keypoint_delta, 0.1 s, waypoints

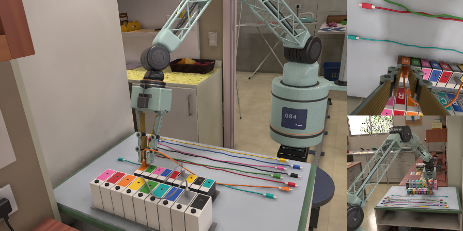R -132 508 892, -16 94 -32, 88 -1 -48, 20. Base. Camera 597, -3 38 93, 100 7 0

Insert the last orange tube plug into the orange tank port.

R510450520500500500500500500 B499500500
